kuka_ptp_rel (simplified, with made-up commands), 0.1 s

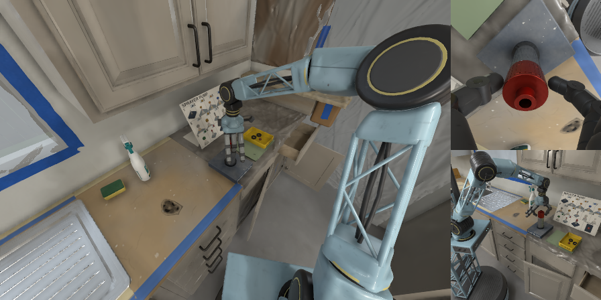R joints 14 31 55 101 -29 64 -146, 628 288 1089, 0 0 -100, -96 -29 0, 61, tips 0 -43 168, 30 125 157, 0 42 171, -30 123 159. Torso joints 485. Base. Head 10 44. Camera 21 217 1640, 71 12 -70, 17 -99 0

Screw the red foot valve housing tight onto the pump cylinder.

PTP_REL {A1 0.61, A2 0.70, A3 1.38, A4 0.01, A5 -1.22, A6 0.58, A7 -5.67}
GRIP(52.6)
SET_thumb({thumb_x 0.0, thumb_y 0.9, thumb_z -1.3})
SET_middle({middle_x 0.0, middle_y -0.7, middle_z -1.7})
